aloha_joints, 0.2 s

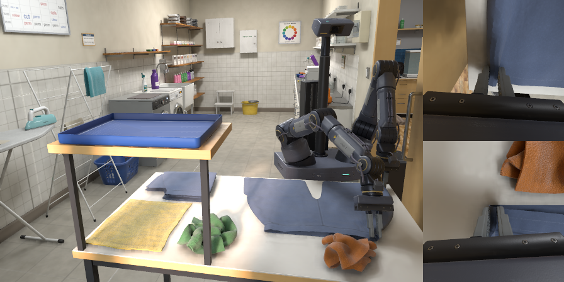R joints -16 73 -17 41 -21 43 32, 771 -116 818, 49 -10 -86, -19 -98 0, 13. L joints -37 35 -27 118 -6 35 3, 386 120 814, 0 -1 -100, -28 -96 1, 14. Torso joints 442. Base. Camera 1712 -689 1415, -96 5 -27, 6 100 -3
[-0.651, 0.615, -0.474, 2.057, -0.107, 0.605, 0.049, 0.13, -0.275, 1.274, -0.291, 0.714, -0.361, 0.758, 0.560, 0.11, 0.442, 0.000, 0.000, 0.000]

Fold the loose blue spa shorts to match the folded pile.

[-0.652, 0.625, -0.478, 2.058, -0.111, 0.600, 0.053, 0.06, -0.274, 1.280, -0.292, 0.714, -0.361, 0.754, 0.562, 0.07, 0.441, 0.000, 0.000, 0.000]
